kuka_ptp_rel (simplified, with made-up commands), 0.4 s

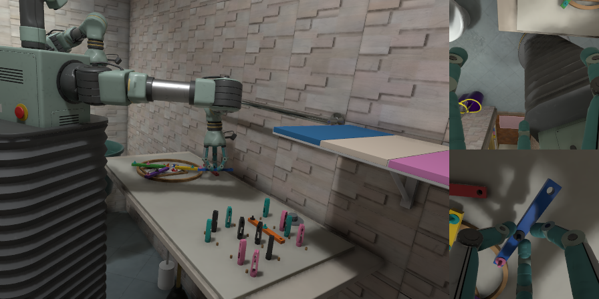R joints 98 72 -111 107 -127 97 -18, 420 -455 912, -1 -12 -99, -91 -41 6, 18, tips 0 -20 147, 14 9 146, -13 8 146. L joints 107 20 -68 121 -110 132 -31, 326 54 1166, 0 0 -100, 0 -100 0, 142, tips 0 82 147, 71 -41 147, -71 -41 147. Torso joints 383. Base. Camera -641 -867 1279, 91 33 -25, 36 -93 10

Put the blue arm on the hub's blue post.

R: PTP_REL {A1 -4.50, A2 -8.60, A3 7.13, A4 -1.69, A5 1.21, A6 2.37, A7 44.26}
R: GRIP(3.5)
L: PTP_REL {A1 -0.11, A2 -0.04, A3 -0.01, A4 0.13, A5 -0.06, A6 -0.06, A7 0.17}
SET_torso({t1 1.0})
